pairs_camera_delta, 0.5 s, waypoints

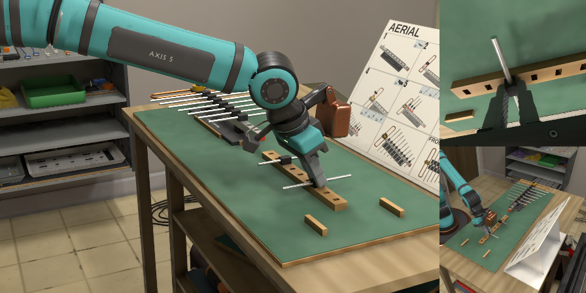R 185 59 1146, 43 78 47, -38 -31 87, 14. Base. Camera 502, -3 -94 -35

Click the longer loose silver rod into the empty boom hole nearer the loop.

position x=-3 y=-43 z=-10 rotation rx=+0.1 ry=+0.0 rz=+0.0 grip=-14 | base forward=+0 left=+0 turn_left=+0.0
